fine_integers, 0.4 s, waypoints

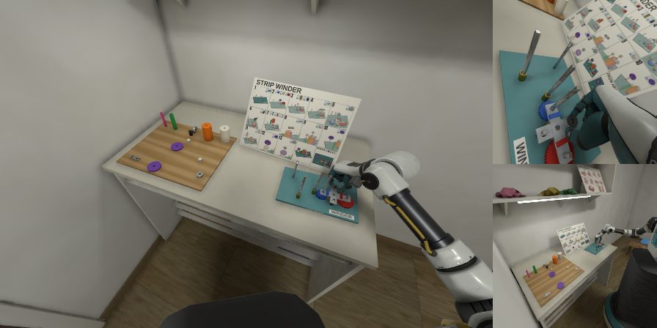R 463 -393 50, -1 0 -100, 96 28 -1, 9, tips 14 30 124, 16 65 126, 7 43 70, -9 40 62, -21 39 56. Base. Head -8 43. Camera 100 -17 598, 68 -10 -72, -14 -99 0
46320,-39299,5039,-18773,-25109,39,876,1415,3041,12375,1607,6506,12552,672,4328,6961,-944,4039,6165,-2075,3944,5601,0,0,0,-1405,7519

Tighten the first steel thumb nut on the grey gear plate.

46392,-39280,5082,-27246,-15518,49,0,1719,4449,11960,1782,4721,11945,676,4330,6519,-1023,4080,5742,-2081,3947,5371,-16,-6,-3,-1408,7517
